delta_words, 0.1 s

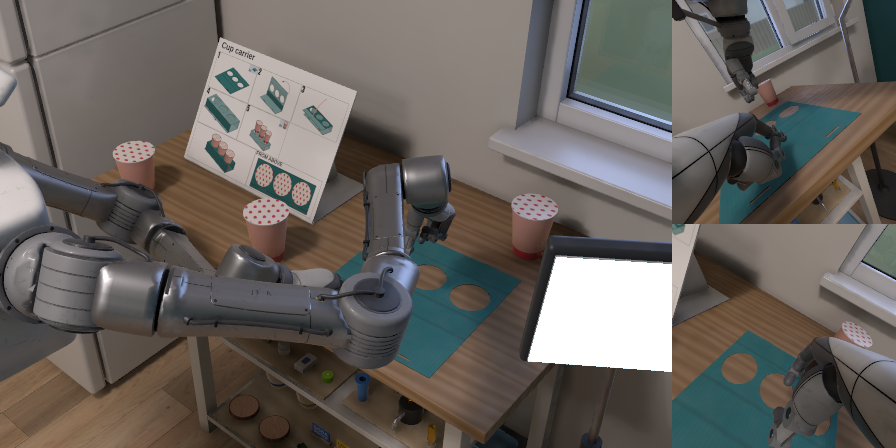R 145 998 1280, -25 97 -2, 57 16 81, 18, tips 16 26 122, 17 75 124, 7 47 80, -11 43 71. L -3 1076 1150, 31 95 -1, -80 25 -55, 0, tips 27 -85 102, 30 -114 134, 5 -43 70, -11 -41 63. Base. Camera 1108, 0 59 80, 100 0 0

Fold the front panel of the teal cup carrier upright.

R right 6 down 22 away 39 tipnear 6 ccw 7 tipright 2 close 1t500500500i500500500m500500500r500500500 L right 0 tipaway 0t500499499i501496497m500500499r500500500 B500500500
